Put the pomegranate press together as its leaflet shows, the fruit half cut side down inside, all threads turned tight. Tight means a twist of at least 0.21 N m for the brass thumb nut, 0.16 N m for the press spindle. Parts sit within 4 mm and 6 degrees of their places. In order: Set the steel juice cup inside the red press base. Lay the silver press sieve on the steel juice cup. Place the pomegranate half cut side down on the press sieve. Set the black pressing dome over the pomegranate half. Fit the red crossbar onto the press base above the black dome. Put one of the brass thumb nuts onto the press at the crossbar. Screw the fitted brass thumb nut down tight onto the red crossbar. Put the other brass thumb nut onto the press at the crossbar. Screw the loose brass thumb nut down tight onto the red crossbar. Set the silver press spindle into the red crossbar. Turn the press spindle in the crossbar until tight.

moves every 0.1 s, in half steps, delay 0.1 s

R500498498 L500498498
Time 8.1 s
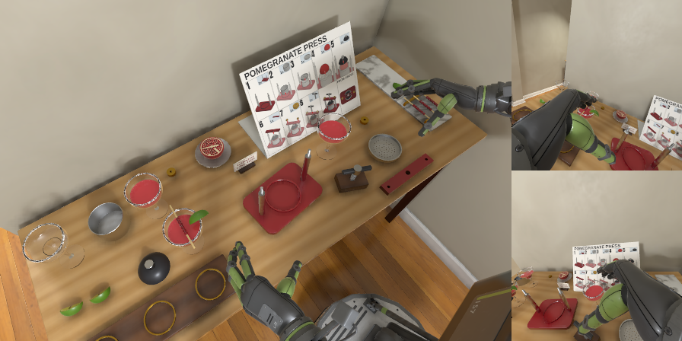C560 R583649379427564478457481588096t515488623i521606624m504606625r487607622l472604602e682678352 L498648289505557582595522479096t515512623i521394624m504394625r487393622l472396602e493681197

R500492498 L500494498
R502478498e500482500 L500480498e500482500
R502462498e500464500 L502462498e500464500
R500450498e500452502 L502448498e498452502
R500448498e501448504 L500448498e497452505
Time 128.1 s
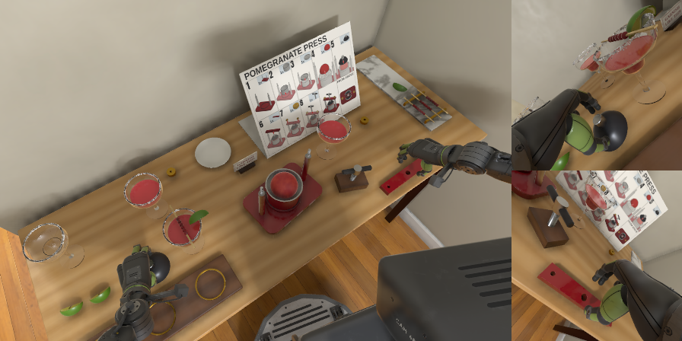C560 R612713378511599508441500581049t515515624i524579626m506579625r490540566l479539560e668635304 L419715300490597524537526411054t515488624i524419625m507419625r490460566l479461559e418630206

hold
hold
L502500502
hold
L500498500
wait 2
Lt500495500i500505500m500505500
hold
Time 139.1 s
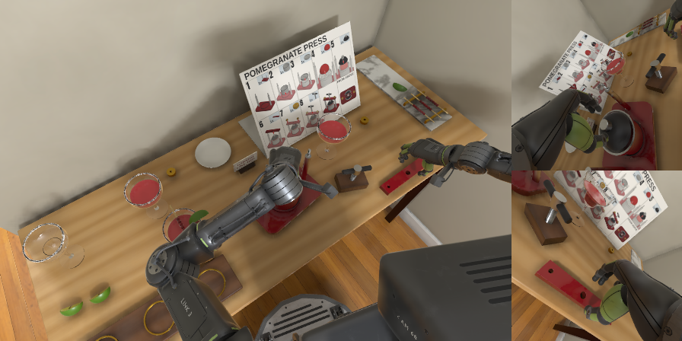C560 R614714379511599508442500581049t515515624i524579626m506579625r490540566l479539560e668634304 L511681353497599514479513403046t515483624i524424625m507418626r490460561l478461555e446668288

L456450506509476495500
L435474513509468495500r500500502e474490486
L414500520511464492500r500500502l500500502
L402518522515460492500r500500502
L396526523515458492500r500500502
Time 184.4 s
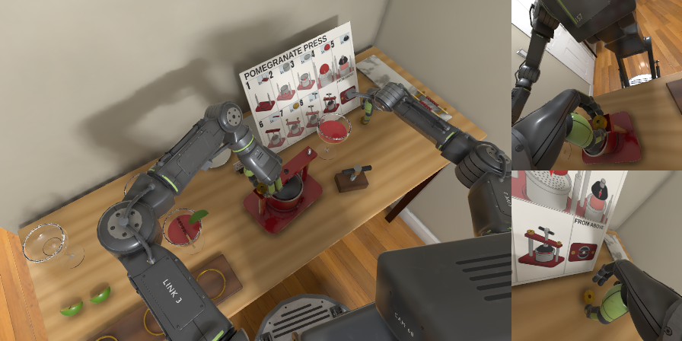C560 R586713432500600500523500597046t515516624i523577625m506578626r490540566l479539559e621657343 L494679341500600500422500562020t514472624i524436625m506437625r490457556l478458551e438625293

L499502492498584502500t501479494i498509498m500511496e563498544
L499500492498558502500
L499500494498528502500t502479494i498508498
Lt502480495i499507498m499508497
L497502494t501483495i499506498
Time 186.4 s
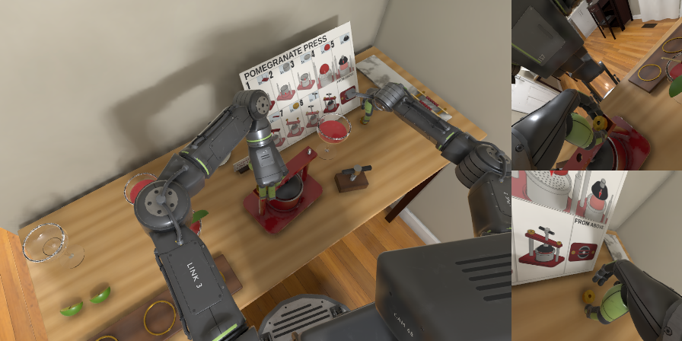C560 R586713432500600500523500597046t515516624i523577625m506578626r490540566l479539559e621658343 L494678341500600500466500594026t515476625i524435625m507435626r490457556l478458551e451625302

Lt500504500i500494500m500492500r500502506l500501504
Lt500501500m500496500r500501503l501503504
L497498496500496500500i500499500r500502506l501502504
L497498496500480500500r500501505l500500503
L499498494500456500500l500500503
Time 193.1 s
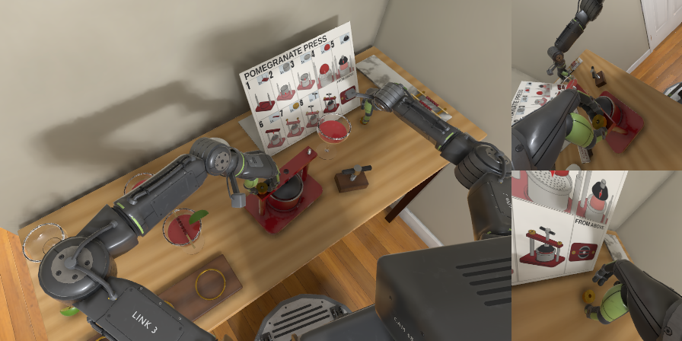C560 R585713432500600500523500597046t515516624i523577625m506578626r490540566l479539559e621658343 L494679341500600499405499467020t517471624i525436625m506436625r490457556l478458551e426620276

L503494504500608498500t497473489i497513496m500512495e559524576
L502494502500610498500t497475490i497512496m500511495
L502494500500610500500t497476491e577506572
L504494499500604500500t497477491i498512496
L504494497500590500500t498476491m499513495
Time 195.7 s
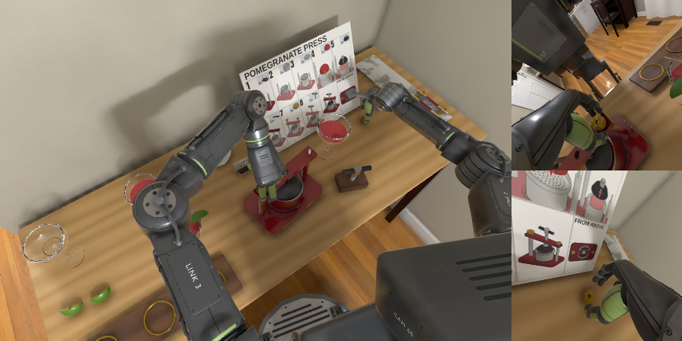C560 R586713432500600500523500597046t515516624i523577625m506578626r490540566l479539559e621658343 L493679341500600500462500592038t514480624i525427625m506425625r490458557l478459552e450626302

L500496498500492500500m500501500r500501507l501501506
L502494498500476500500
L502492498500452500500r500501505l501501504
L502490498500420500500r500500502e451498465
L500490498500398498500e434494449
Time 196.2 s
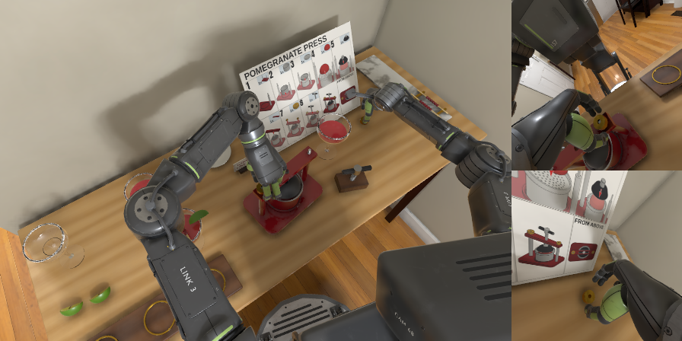C560 R586713432500600500523500597046t515516624i523577625m506578626r490540566l479539559e621658343 L494678341500600500439500579039t515480624i524426625m506426625r490460565l479461559e447626300

L498494498500390498500e428492435
L498496500500388498500
L498496500500386498500e441476428
L498496500502392498500
L500496498502406500500e472452445
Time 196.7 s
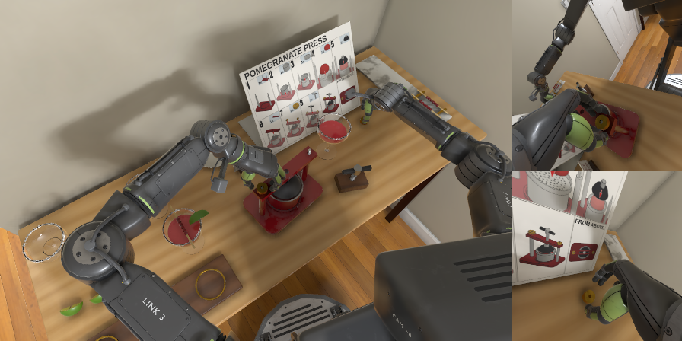C560 R585713432500600500523500597046t515516624i523577625m506578626r490540566l479539559e621658343 L494678342500600499401500488039t515480624i524426625m506426625r490460566l479461559e429622282

L500496498502416500500e490438461
L500498500500426498500
L502498500500436498500e516432488
L502498498500440498500
L501496496500442498500e520454499
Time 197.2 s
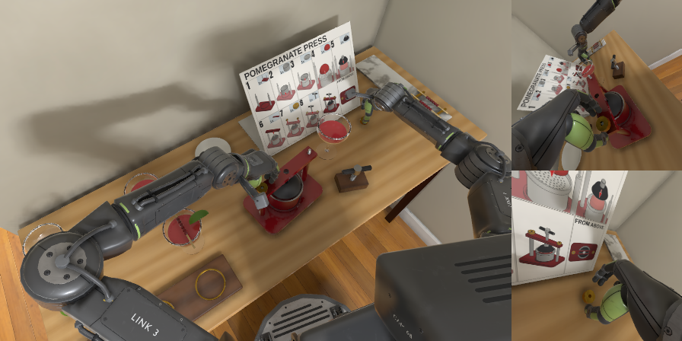C560 R585713432500600500523500597046t515516624i523577625m506578626r490540566l479539559e621658343 L494678342500600500433500426039t515480624i524426625m506426625r490460566l479461559e428606272

L501498496500440500500e507494507
L500500498500436500500e496526515
L498500498500432498500e501530524
L496498499500424498500
L500498498500410500500
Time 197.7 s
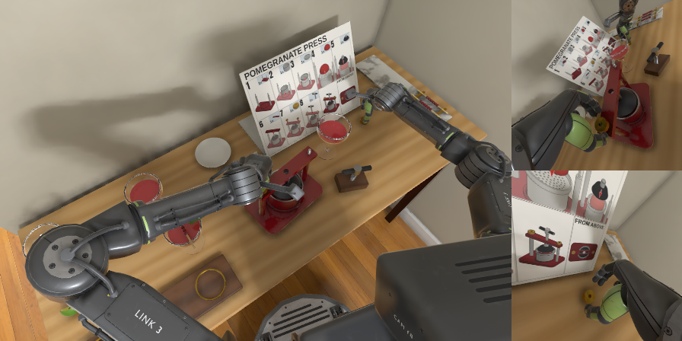C560 R585713432500600500523500597046t515516624i523577625m506578626r490540566l479539559e621658343 L493678342500600499487500401039t515480624i524426625m506426625r490460566l479461559e430604274

L502498498500398500500e564482568
L504498497500392498500
L502500498500388498500e585488571
L499502496498388500500
L499502494498388500500
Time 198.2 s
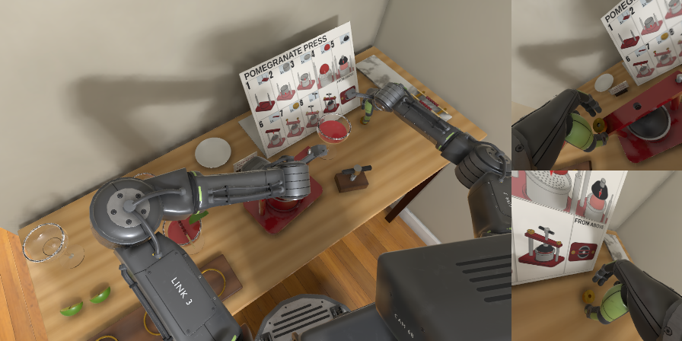C560 R586713432500600500523500597046t515516624i523577625m506578626r490540566l479539559e621658343 L493678342500600501574500433039t515480624i524426625m506426625r490460566l479461559e446601291

L499504492498388498500e568520551
L499506494498392498500e556522540
L499506494498408498500e547516530
L499504496498430498500e539500517
L499500496500464500500
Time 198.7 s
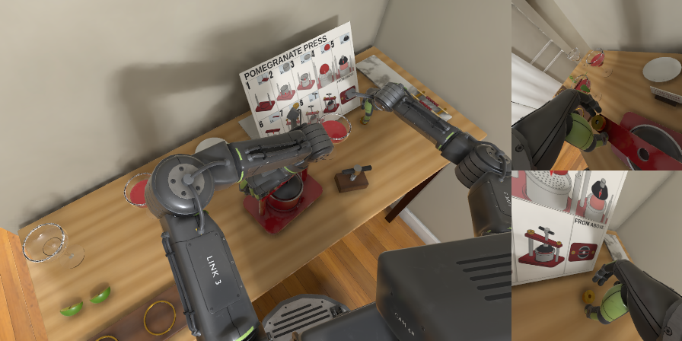C560 R586713432500600500523500597046t515516624i523577625m506578626r490540566l479539559e621658343 L493679342500600500598500521039t515480624i524426625m506426625r490460566l479461559e462605303

hold
L497498496500500500500
hold
Lt500491500i500508500m500509500
L499498496t501493499i500503500m500503499
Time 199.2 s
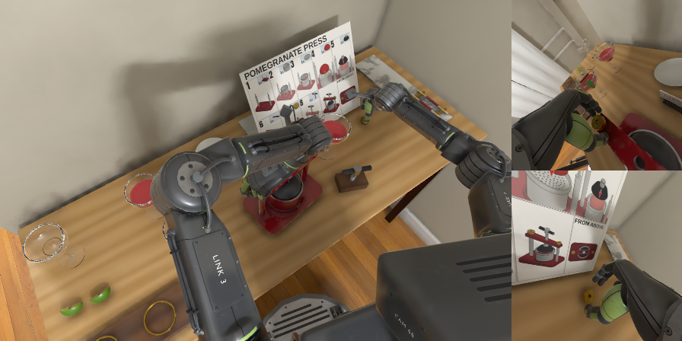C560 R586713432500600500523500597046t515516624i523577625m506578626r490540566l479539559e621658343 L493679341500600500595500531039t515480624i524427625m506426625r490460566l479461559e464604303

L499498494t500499500i500501500m500502500
Lt500496500i500505500m500505500
L497498496502508500500t500497500i500505500m500504500
L498498498502534500500t500496500i500505500m500505500
L498496498500564500500t500492498i499504499m500504499
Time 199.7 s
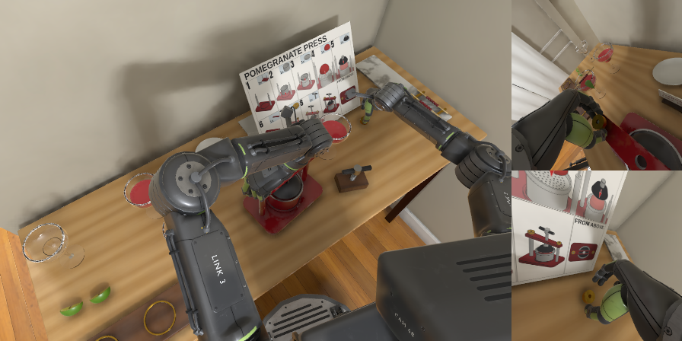C560 R586713432500600500523500597046t515516624i523577625m506578626r490540566l479539559e621658343 L493679341500600500597500525025t515474625i524434626m506434625r490460566l479461559e464604303

L498496498500590500500t502475491i498512496m500512495r500500498l500500498e470476476
L500496498502604502500t504460482i497519493m500519491r500500497
L498496498502608502500t505457479i497521492m499521490l501500497
L496494501502608500500i498522492m499522490r500500497e430492449
L496494501502608500500t504459480i498521492m499521490r500500497l501499498
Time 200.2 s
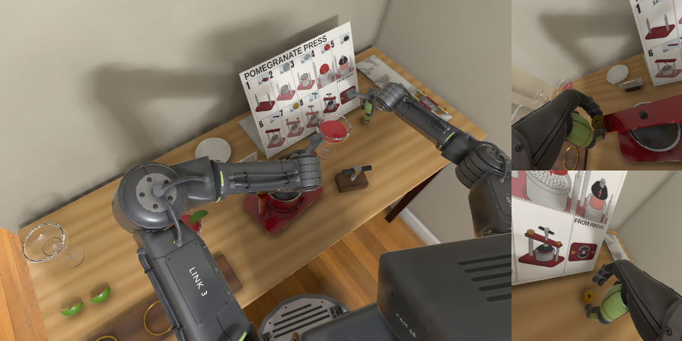C560 R586713432500600500523500597046t515516624i523577625m506578626r490540566l479539559e621657343 L493679341500600500580500440020t516471624i522436625m505435625r490460563l479461557e454599296

L496494501502608502500t503462482i498518493m501518491l500500498e420508435
L498494502502608502500t502467486i497514495m500514493r500500497l500500498
L498492502502604502500t501474490i498511496m501510495l500500498e434520435
L498492502502590500500t500479493i498508498m500508497r500499497l500499498e456506446
L498494502502576498500t499483495i498507498m501507497l500499498e479492463
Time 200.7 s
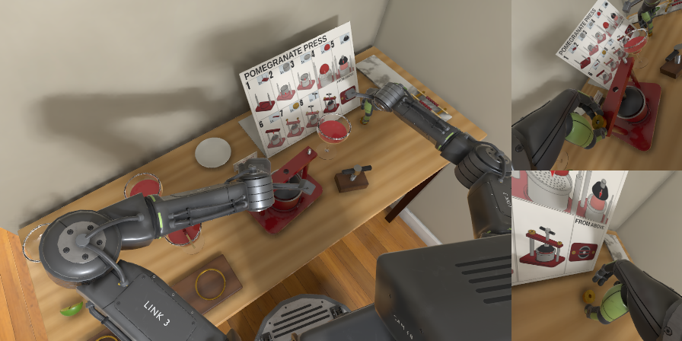C560 R585713432500600500523500597046t515516624i523577625m506578626r490540566l479539559e621658343 L494680341499600499494499400021t516472624i524436625m506436625r491460559l479460553e434601278

L498492502502568498500t499484495i498506498m500507497
L498492502502562500500i499507498r499499498l500499499
L499492504502558500500t500480493i499509497m500509496l500499499e481534495
L499492504502556500500t500475491i498512496m500512495r499499499e474560500
L496492503502558498500t501469488i497514495m500514494r500498499e478564505
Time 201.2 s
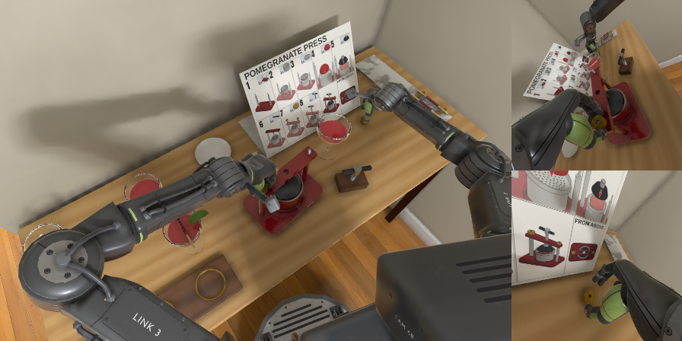C560 R586713432500600500523500597046t515516624i523577625m506578626r490540566l479539559e621658343 L494680341499600499437499422021t516472624i524436625m506435625r490458556l478459551e429603272

L496494503500564498500t501467487i497515495m500515494
L498492502500570498500
L498492502500578498500
L500494500500592500500t501471489i498515495m499514494e528544555
L500494498500604500500t500475490i498514495m499513494
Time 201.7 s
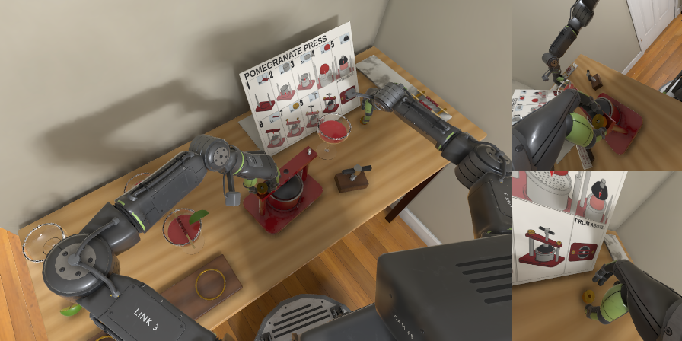C560 R586713432500600500523500597046t515516624i523577625m506578626r490540566l479539559e621657343 L493679341499600500402499478021t516471624i524435625m507435626r490457556l478459551e426620276

L502494498498608498500t499478492i498512496m499512495e559524576
L501494496498608498500t499480493m500511495
L501494496498610500500i498511497
L501494494498604500500e578504566
L501494494498590500500t502479493m500512495
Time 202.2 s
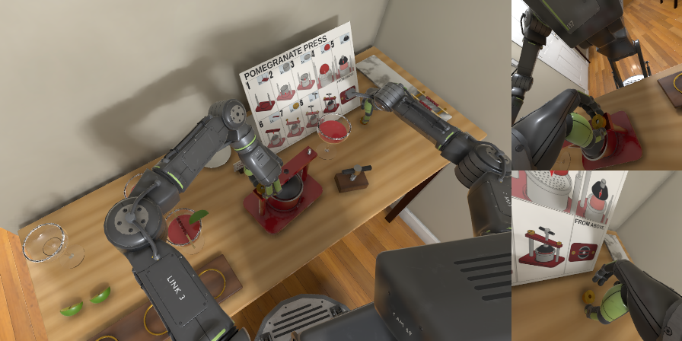C560 R585713432500600500523500597046t515516624i523577625m506578626r490540566l479539559e621658343 L493679341500600500430500571021t514471624i525435625m506434625r490457556l478459551e441626295

L501494494500566500500t502476492i497511497m500513495
L501494494500534500500t503476492
hold
L499494494t503477492i498510497m499511496
hold
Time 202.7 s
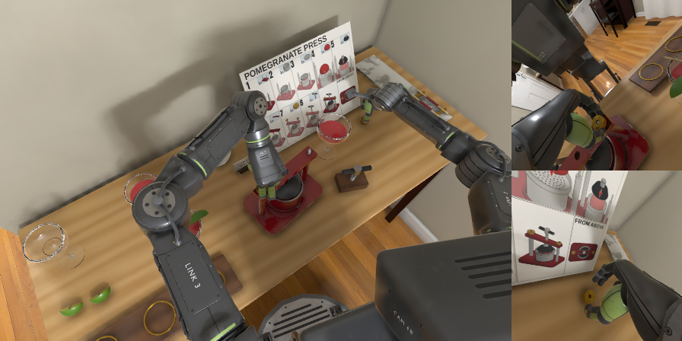C560 R586713432500600500523500597046t515516624i523577625m506578626r490540566l479539559e621657343 L493679341500600500463500593021t514472624i524436625m506435625r490457556l478459551e450626302

Lt501486496i499506498m500506497
Lt500498500i500501500m501501500
Lt500502500i500498500m501498500
Lt500503500i500496500m500496500
L499496496t500506500i500491500m500492500r500501501l500501501
Lt501507499r500501502l501502503
Lt501505500r500502506l500502505
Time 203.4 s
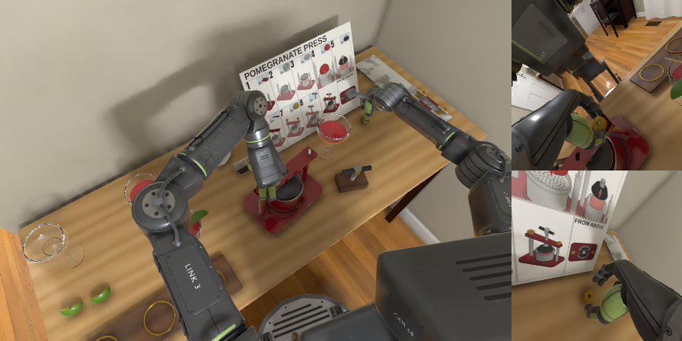C560 R586713432500600500523500597046t515516624i523577625m506578626r490540566l479539559e621657343 L493678341500600500463500593031t514477625i524432625m506431625r490457556l478459551e450626302

Lt501501500r500501504
Lr500501507l500500502
Lr500501505l501500502
L499498496500492500500r500501503
L499496496500476500500r500500502e491494495
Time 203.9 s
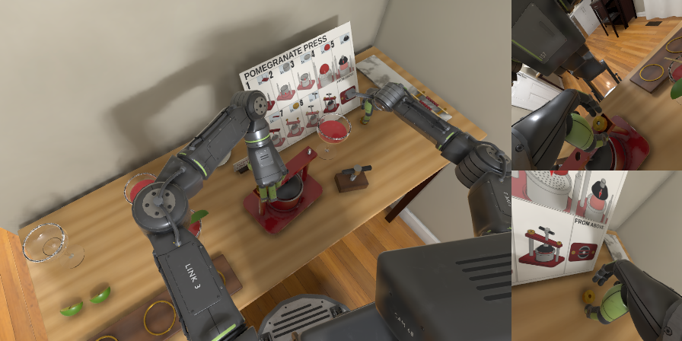C560 R586713432500600500523500597046t515516624i523577625m506578626r490540566l479539559e621657343 L493679341500600500462500593039t515481625i524426626m507426626r490459564l478461556e450626302

L498494498500452500500r500500501l500500502
L498494498500420500500
L498494498500398500500l500500502e431496443
L498494498500388498500
L498494498500388498500e431484425
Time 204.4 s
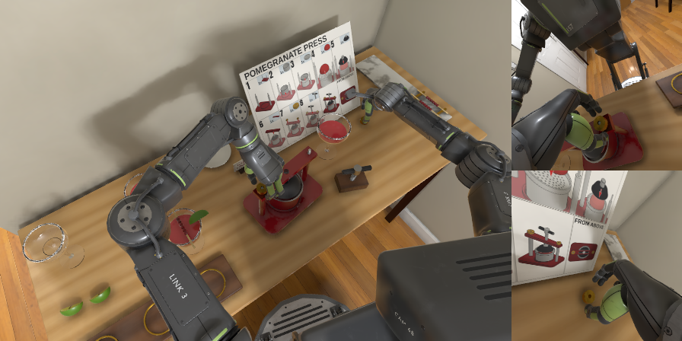C560 R586713432500600500523500597046t515516624i523577625m506578626r490540566l479539559e621658343 L494678341499600500418500558039t515481625i524426626m507426626r490460566l479461559e440625294

L498496500502388498500
L500496500502392498500
L500496500502406498500e475456449
L500496500502416500500e493432463
L500498500500426500500
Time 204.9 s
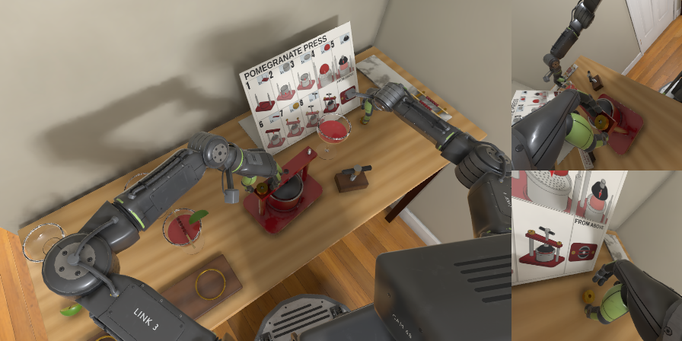C560 R585713432500600500523500597046t515516624i523577625m506578626r490540566l479539559e621658343 L493678341500600500407500463039t515481625i524426626m507426626r490460566l479461560e426617275

L502498498500436498500e518432487
L502498498500442498500
L501496496500444498500e524450501
L501498496500442498500e509488507
L500500498500436500500e502512514
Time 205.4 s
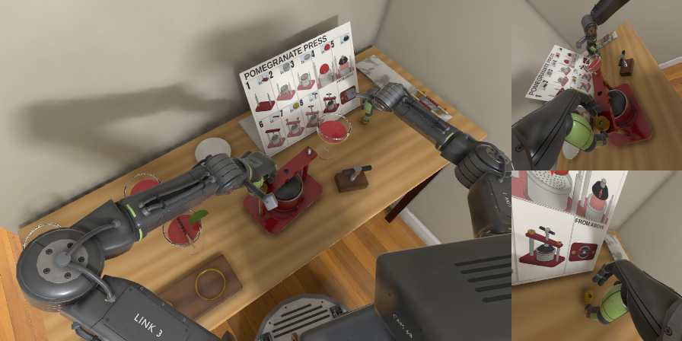C560 R586713432500600500523500597046t515516624i523577625m506578626r490540566l479539559e621658343 L493678341500600500445500417039t515481625i524426626m507426626r490460566l479461560e430599271

L498500500500432500500
L500498500500426498500
L502496498500412498500
L502498498500400498500e564480564
L502500498500392500500
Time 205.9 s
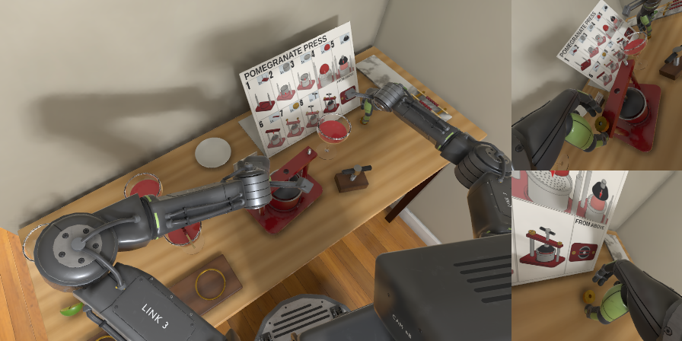C560 R585713432500600500523500597046t515516624i523577625m506578626r490540566l479539559e621658343 L493678341500600499510499400039t515481625i524426626m507426626r490460566l479461560e435600279

L502500498500388500500e587488572
L499502496498388498500
L499500494498388498500e579508557
L499504492498386498500
L499506494498390500500
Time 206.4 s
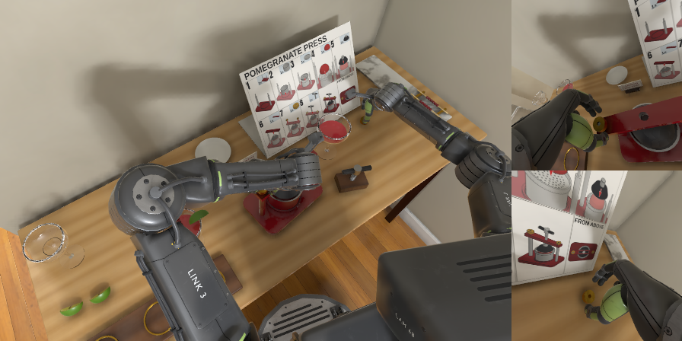C560 R586713432500600500523500597046t515516624i523577625m506578626r490540566l479539559e621658343 L493678342500600501590500457039t515481625i524426626m507426626r490460566l479461560e455598296

L499506496498406500500e543526532
L499504496500428498500
L499500496500460498500
hold
L499498496
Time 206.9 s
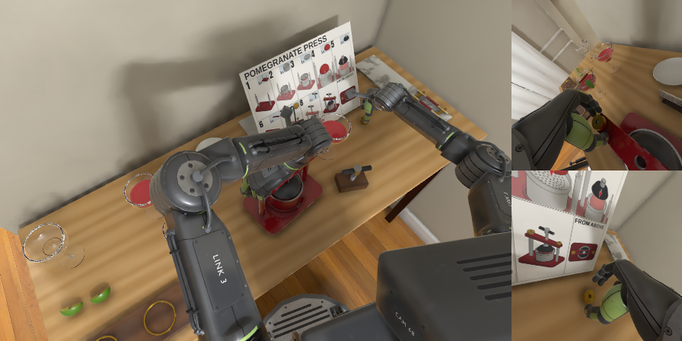C560 R586713432500600500523500597046t515516624i523577625m506578626r490540566l479539559e621658343 L493679341500600500595500531039t515481625i524426626m507426626r490460566l479461560e464603303

hold
Lt500492500i500506500m500506500
L498498498t500489500
L496498499t500494500i500506500m500506500
Lt500495500i500506500m500506500
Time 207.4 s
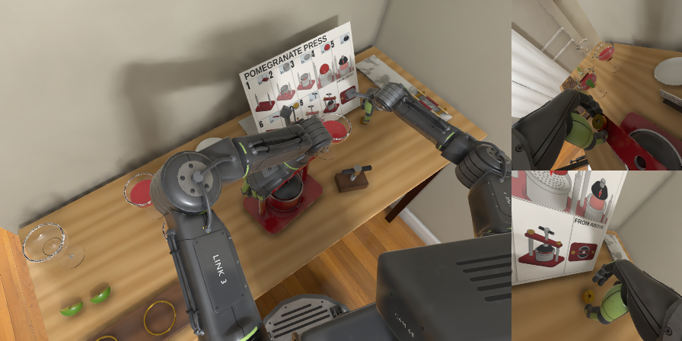C560 R586713432500600500523500597046t515516624i523577625m506578626r490540566l479539559e621658343 L493679341500600500595500531029t515475625i524431626m507431626r490460566l479461560e465603303

L498498498500506500500t500494498i500503499m500503499
L498498498500532502500t502476492i498510497m499510496r500500498l500500498
L498498498502562502500t505462482i497517493m499517491r500500497l501500497
L498496498502586500500t505460481i497519493m499518491e468478476
L496496499502602500500t505458479i498521492m499521490r500500497l501499497
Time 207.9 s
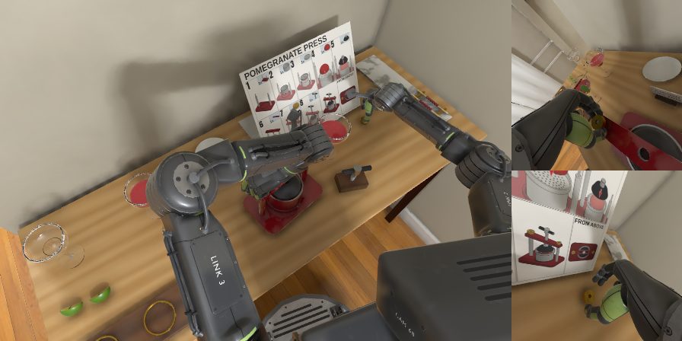C560 R586713432500600500523500597046t515516624i523577625m506578626r490540566l479539559e621658343 L493680341500600500600500507021t516471624i523435625m506434625r490460564l479461558e463602302

L496494499502608502500r500500497
L494494501502610502500t503460480i497519493m500519491l500500498e432488449
L494494501502610502500t501464484i496515495m501517493r500500497l500500498
L494492501502610502500t499469487i497511496m502513494l500500498e420506435
L492494503502608502500t498474490i498510497m502511496r500499497l500499498e421512430
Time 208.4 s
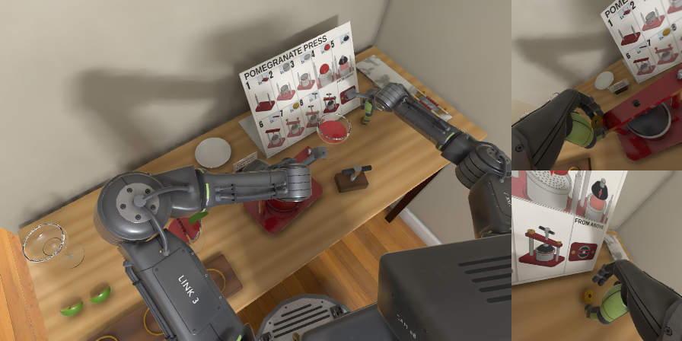C560 R586713432500600500523500597046t515516624i523577625m506578626r490540566l479539559e621658343 L494680341500600500561500420019t518471624i524437625m504436625r490460560l479460554e446598290

L492494503502604502500t497478492i499508497m502509496l500499498e430516431
L492492503502592500500t496481494i499506498m501507497r500499498e452510444
L494492503502578500500t496483495i499505499m500506498l500499499e474496459
L495494505504570499500t496481494i498506498m500507497r499499499l500499499e486492474
L495492505504564499500t497478493i498507498m500509497
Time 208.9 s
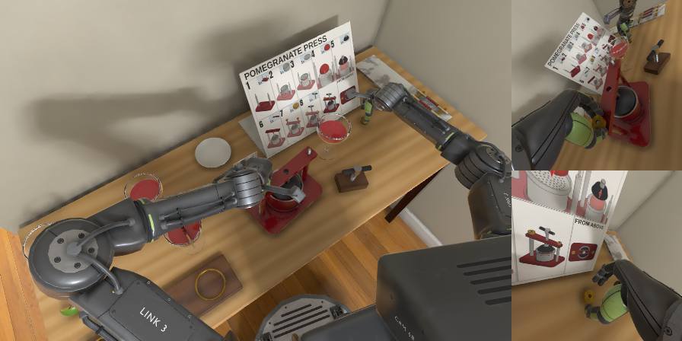C560 R585713432500600500523500597046t515516624i523577625m506578626r490540566l479539559e621658343 L494680341500600498475499403021t517472624i524436625m506435625r491459557l479459552e432600274

L493492505502558500500t497475491i498508497m500510496r499499499e480528491
L493494507502554500500t497473490i498510497m500511495r500499499e471558496
L493492507502556500500
L493492505502564500500t497473490
L495492505502570498500t497473490i498511496m500512495
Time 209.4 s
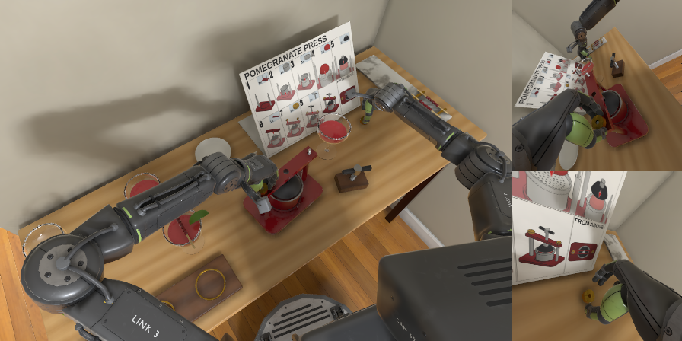C560 R586713432500600500523500597046t515516624i523577625m506578626r490540566l479539559e621658343 L494680340499600499427499431021t517472624i524436625m506435625r490458556l478458551e427609272

L495494505502574498500
L497494505502588500500e523544549
L498494502502602500500
L498494502500608500500t497473490i497513496m499515494e555526573
L500494502500610500500t497473489
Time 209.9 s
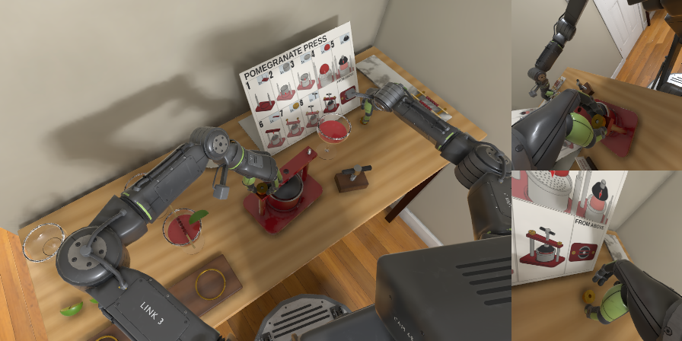C560 R585713432500600500523500597046t515516624i523577625m506578626r490540566l479539559e621658343 L493680340499600500400499503021t516470624i525435625m507433625r490457556l478458551e429623282

L502494500500610500500t498473489m499516493e577508576
L502494498500606500500
L502494498500594500500t499474490
L503494495500572500500e556496540
L503492495500540500500t500475491i498511497m500515494
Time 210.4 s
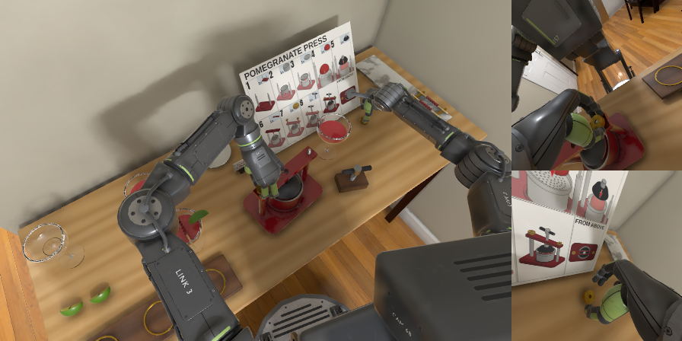C560 R585713432500600500523500597046t515516624i523577625m506578626r490540566l479539559e621658343 L493679341500600500446500584020t514470624i524436625m506433625r490457556l478458551e447626299

hold
Lt500476492i498509497m500514495
Lt500478492m500513495
Lt500484495i499506498m500509497
Lt500495499i500502500m500502499
Lt500501500i500499500m500499500
Lt500503500i500497500m500496500
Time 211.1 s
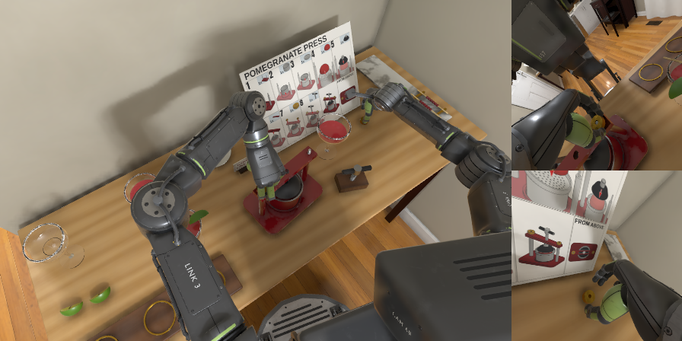C560 R586713432500600500523500597046t515516624i523577625m506578626r490540566l479539559e621658343 L493679341500600500462500592022t514472624i524436625m506433625r490457556l478458551e450625302

Lt500505500i500494500m500495500r500500501
Lt500508499i499490500m500492500r500502503l500501501
Lt501507499i499492500m500496500r500502506l501502505
Lt501503500i500496500r500501504l500502504
L497500496500496500500r500500503l500500504
